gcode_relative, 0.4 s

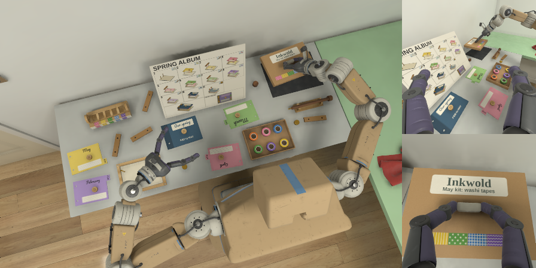R 618 -326 140, 64 8 -77, 12 -99 0, 34, tips 0 -26 146, 0 25 146. L 327 270 338, 52 -82 -24, -83 -55 5, 126, tips 0 75 146, 0 -74 147. Base. Camera 120 257 1264, 23 -7 -97, -26 -97 1

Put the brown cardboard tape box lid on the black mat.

T1 G91 G1 X-1.8 Y-13.0 Z-17.3 A0.0 B0.1 C-1.5 S19.0
T2 G91 G1 X-0.4 Y0.4 Z0.0
M100 (base) -0.3 0.2 0.0
